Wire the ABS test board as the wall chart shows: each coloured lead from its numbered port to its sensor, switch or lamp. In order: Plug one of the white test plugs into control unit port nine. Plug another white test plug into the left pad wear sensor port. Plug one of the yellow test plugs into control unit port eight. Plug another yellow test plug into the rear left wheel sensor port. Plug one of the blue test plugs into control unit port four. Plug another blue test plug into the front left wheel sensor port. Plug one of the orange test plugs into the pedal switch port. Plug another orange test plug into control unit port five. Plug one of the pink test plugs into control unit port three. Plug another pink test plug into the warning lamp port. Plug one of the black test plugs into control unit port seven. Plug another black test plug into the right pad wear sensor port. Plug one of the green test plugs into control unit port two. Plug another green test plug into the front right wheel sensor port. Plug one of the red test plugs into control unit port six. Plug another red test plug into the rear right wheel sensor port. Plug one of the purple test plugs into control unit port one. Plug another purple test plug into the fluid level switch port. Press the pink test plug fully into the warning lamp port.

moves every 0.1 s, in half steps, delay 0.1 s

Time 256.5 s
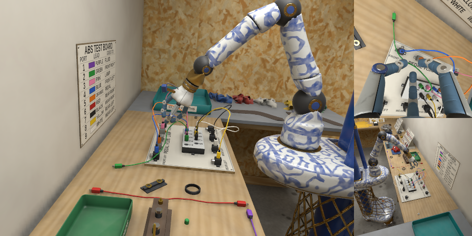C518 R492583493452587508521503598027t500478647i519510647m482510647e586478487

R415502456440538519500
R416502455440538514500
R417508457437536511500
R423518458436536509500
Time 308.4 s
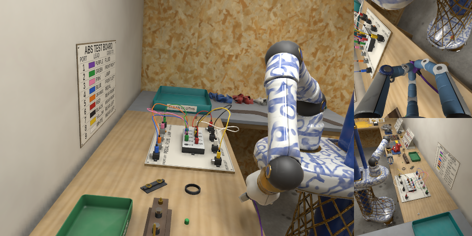C518 R565607421505573568505568427006t500493643i513504645m489504645e573505437

R504406601473492478500i470490480
R503404607470490477500
R503404607470490477500
R504406609471490479500t500513492i470490479m530489478
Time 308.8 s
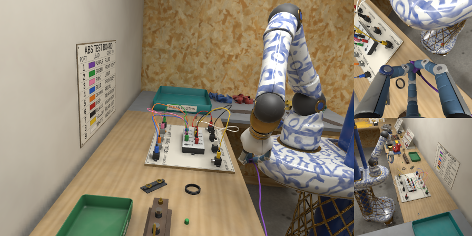C518 R566587443512585550520548414006t500493643i513505645m489504645e585480467

R505410610469488480500
R503416611468486478500
R489440619464486479500
R467466622461484478500
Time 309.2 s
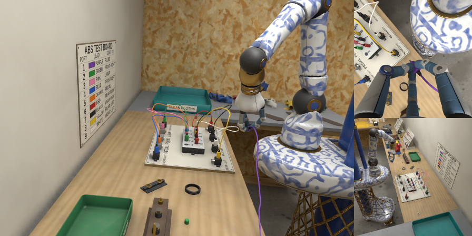C518 R566571467521593529534521408006t500493643i513505645m489504645e614469480

R436484616460482481500
R411496607460482484500
R397500601460482484500t500512493i469490478m531489478
R393502599459482487500
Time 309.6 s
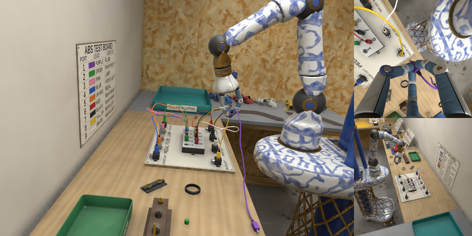C518 R549569489532595503547487413006t500493643i513505645m489504645e601472491

R393502599459484489500
R393506599458484492500
R396520595456484492500
R404544587456484492500
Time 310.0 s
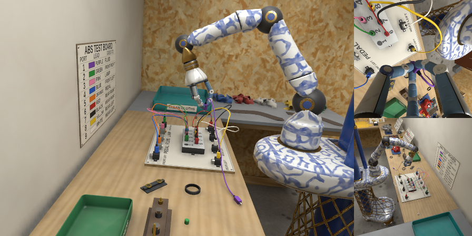C518 R526570509541588478554456428006t500493643i513505645m489504646e577489511

R437586560461486495500t500511494m532489477
R470620530470490499500
R491622511480494499500
R496612505488498501500
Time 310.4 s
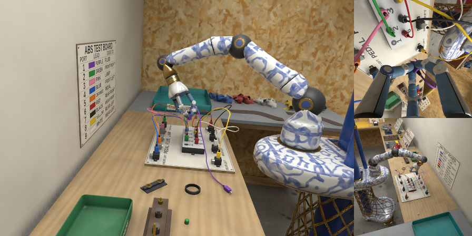C518 R517591517547579461558439446006t500493644i513505645m489504646e562514523

R498594501
R500574500
R502550499t500516490i472487480m528486479
R500532500
